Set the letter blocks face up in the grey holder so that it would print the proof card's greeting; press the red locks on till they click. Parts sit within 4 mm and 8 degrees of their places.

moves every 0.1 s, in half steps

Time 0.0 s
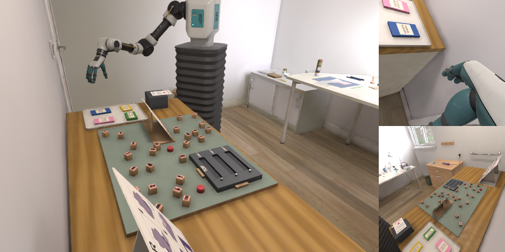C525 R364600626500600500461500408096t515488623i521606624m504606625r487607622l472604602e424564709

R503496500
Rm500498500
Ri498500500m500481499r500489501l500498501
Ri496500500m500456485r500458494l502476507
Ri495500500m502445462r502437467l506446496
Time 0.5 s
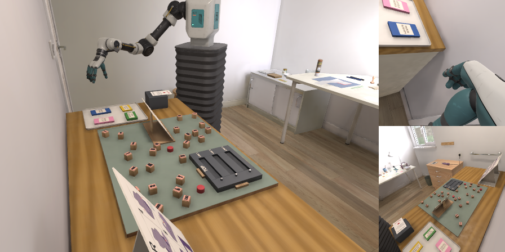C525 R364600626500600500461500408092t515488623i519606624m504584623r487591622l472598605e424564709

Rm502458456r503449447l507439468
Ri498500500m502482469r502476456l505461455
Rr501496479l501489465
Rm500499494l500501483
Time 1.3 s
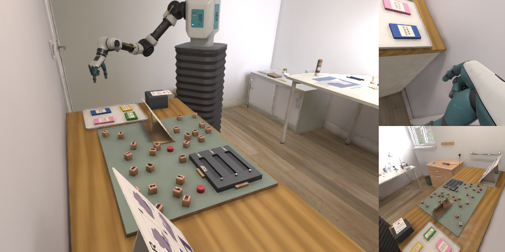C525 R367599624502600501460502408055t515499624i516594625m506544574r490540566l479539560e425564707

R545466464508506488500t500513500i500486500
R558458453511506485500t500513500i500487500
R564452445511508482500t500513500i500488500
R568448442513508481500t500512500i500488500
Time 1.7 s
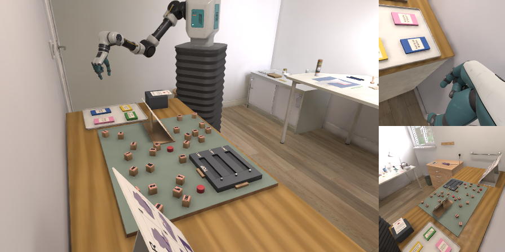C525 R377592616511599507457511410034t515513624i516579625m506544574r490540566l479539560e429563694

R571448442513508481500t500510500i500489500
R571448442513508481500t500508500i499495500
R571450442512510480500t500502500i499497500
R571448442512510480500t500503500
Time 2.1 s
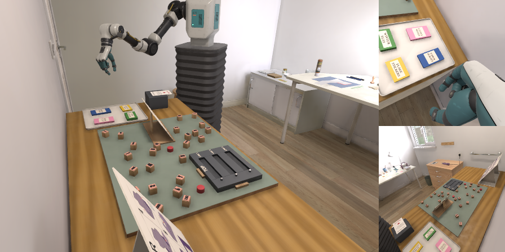C525 R393581603528595515454527415019t515523624i515570625m506544574r490540566l479539560e435558676

R571448442512508480500t501505499i501492499m500500499r500500499l500500499
R571448442512508480500t500501500i500499500m501500500r500499500
R571450442512508480500t499500500m500500501r500500501
R570450443509508479500t499499500m500500501r500500501
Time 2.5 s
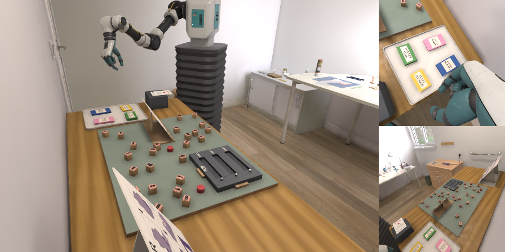C525 R406572592540589520454539420016t515525624i515568625m507544574r490540566l479539559e442548662

R570448443509508479500
R568452447507508481500
R562456452508508482500
R551466461507506486500
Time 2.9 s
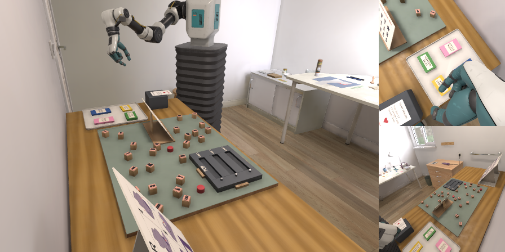C525 R419563581554581523456550426016t515525624i515569625m506544575r490540566l479539559e447536652

R541470468504506489500
R529478478502504490500
R518484487
R512490495
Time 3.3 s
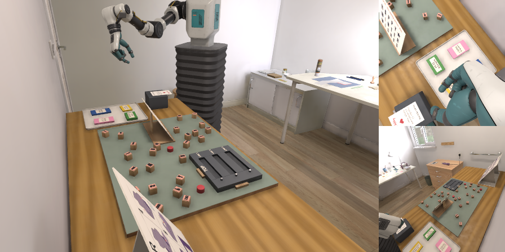C525 R426558576560577523457555428016t515525624i515569625m506544575r490540566l479539559e448529648

R507494499500500500500
hold
hold
R504498502
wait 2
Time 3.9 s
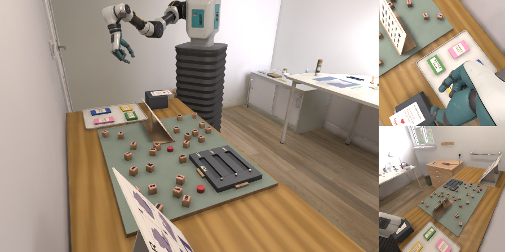C525 R426558575560577523457555428016t515525624i515569625m506544575r490540566l479539559e449529648

R505494503
R508494503
hold
hold
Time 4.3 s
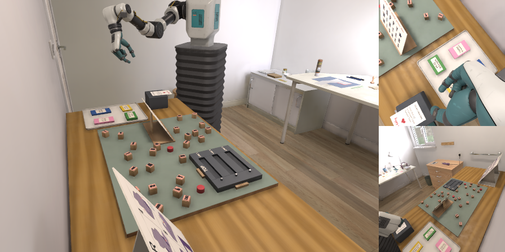C525 R427558575560577523457555428016t515525624i515569625m506544575r490540566l479539559e449529648

hold
B500502499
B502507497
B504516493
B506525488
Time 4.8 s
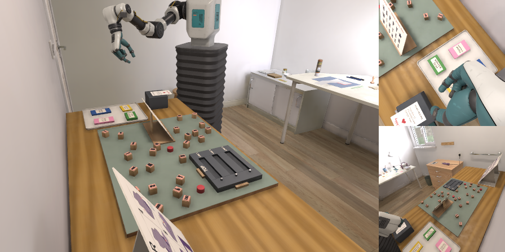C525 R427558575560577522457555428016t515525624i515569625m506544575r490540566l479539559e451529647

B508534484
B511542480
B513550477
B514556474
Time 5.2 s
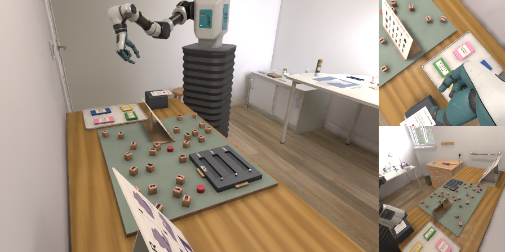C525 R435558570561577519453555431016t515525624i515569625m506544575r490540566l479539559e462529640

B515561471
B516564469
B518567468
B518570467
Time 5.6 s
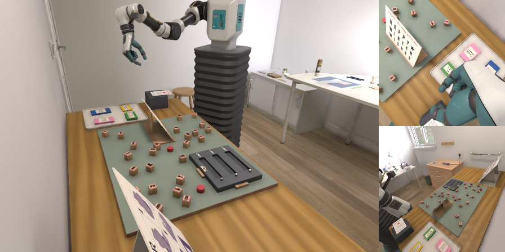C525 R445558561562577514447555435016t515525624i515569625m506544575r490540566l479539559e478529629

B519571466
B518570467
B518568468
B516564469
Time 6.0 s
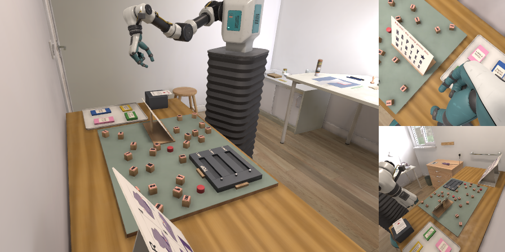C525 R454558551563577509442555440016t515525624i515569625m506544575r490540566l479539559e494529615

B515560471
B514555474
B513549477
B511542480
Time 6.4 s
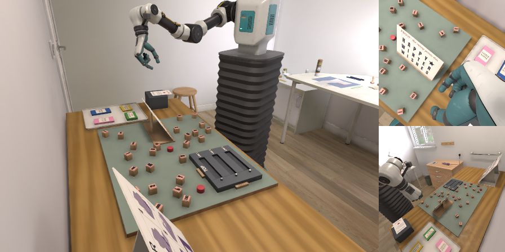C525 R462558541564577503436555446016t515525624i515569625m506544575r490540566l479539559e506529603

B508534484
B506525488
B504516492
hold
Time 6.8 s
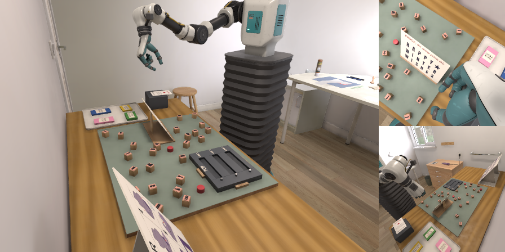C525 R465558536564577501434555448016t515525624i515569625m506544575r490540566l479539559e511529596

R498498507
hold
hold
hold
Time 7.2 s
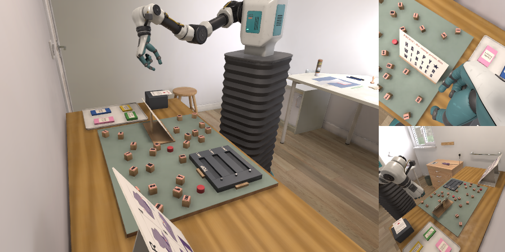C525 R464558537564577500435555448016t515525624i515569625m506544575r490540566l479539559e511529596

hold
hold
hold
hold
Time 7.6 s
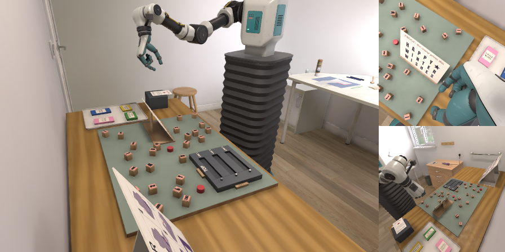C525 R465558536564577500434555448016t515525624i515569625m506544575r490540566l479539559e512529596

hold
B503500507
B508501519
R505498496 B515501535
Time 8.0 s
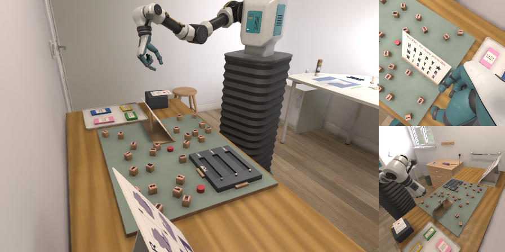C525 R466558535564577501435555447016t515525624i515569625m506544575r490540566l479539559e511529593

B521502549
B526503561
B530503568
B532503573
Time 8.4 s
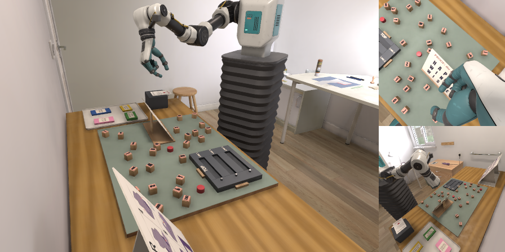C525 R477558503563577512445555437016t515525624i515569625m506544575r490540566l479539559e512529571

B533504576
B531505574
B529504570
B526503561
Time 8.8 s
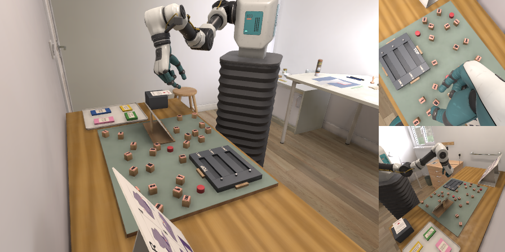C525 R498558468559577526460555427016t515525624i515569625m506544575r490540566l479539559e518529542

B521502550
B516501537
B509501522
hold
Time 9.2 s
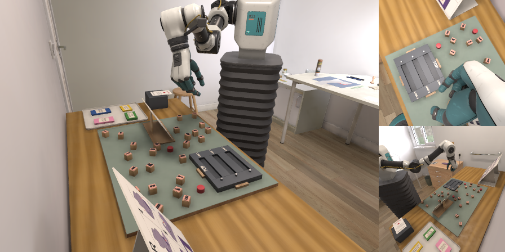C525 R511558453555577532468555423016t515525624i515569625m506544575r490540566l479539559e523530527

hold
hold
hold
hold
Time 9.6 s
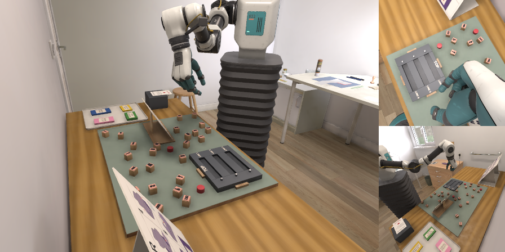C525 R512558453555577532469555422016t515525624i515569625m506544575r490540566l479539559e523529527

hold
hold
hold
hold
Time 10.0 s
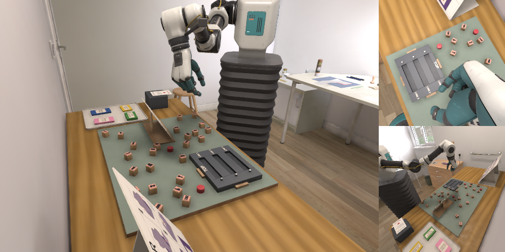C525 R512558452555577532469555422016t515525624i515569625m506544575r490540566l479539559e523529527

R495502512498502501500
R481508521498506504500
R466518534498508507500
R455522546495510510500
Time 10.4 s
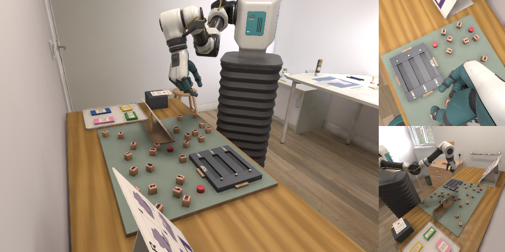C525 R508560456554579529465553423016t515525624i515569625m506544575r490540566l479539559e522535530

R445530555493514511500
R438534563495516512500
R434536564495516512500
R436534563495516512500
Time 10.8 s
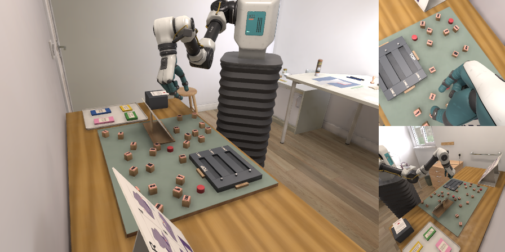C525 R497567466551583521454547425016t515525624i515569625m506544575r490540566l479539559e516550541

R442532558496516511500
R451528550498514510500
R461522541498510510500
R469516532498508507500
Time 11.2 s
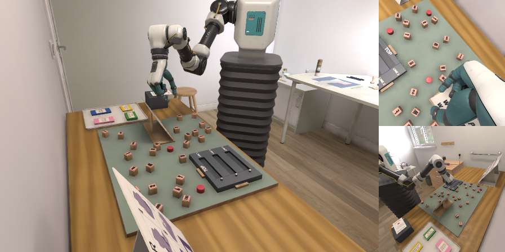C525 R484574477546588513442541429016t515525624i515569625m506544575r490540566l479539559e510559551

R480510523500504506500
R489504515500502503500
R497500508
hold
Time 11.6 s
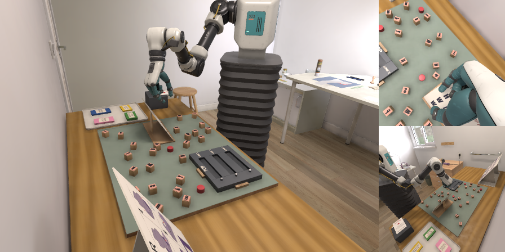C525 R481576480544589512440539430016t515525624i515569625m506544575r490540567l479539559e507561555

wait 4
R503496500
hold
R501494502
R501494502
hold
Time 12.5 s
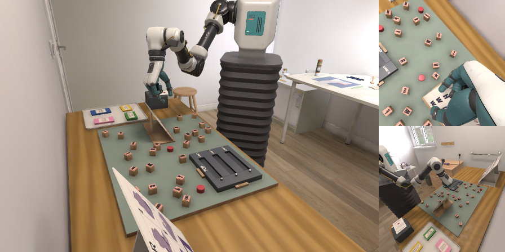C525 R480576480544589512440539430016t515525624i515569625m506544575r490540566l479539559e507560555

hold
R507502502500494503500
R513508502498484507500
R520514504497472508500
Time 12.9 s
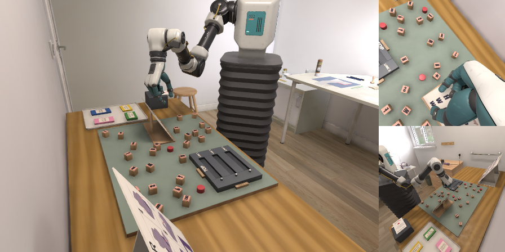C525 R481577480542590514442538427016t515525624i515569625m506544575r490540567l479539559e508561555

R525520508493462511500
R531528508493454514500
R533532508492448515500
R535534510489446515500
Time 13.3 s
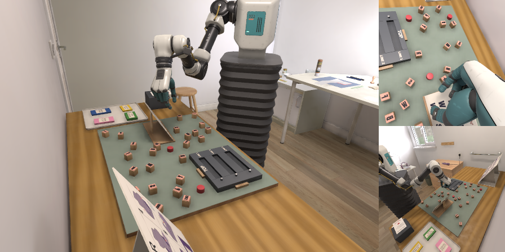C525 R487584482526594521469528409016t515525624i515569625m506544575r490540566l479539559e512565558

R535534510488444513500
R535536510486444512500
R535538510485444510500
R534542513485446507500
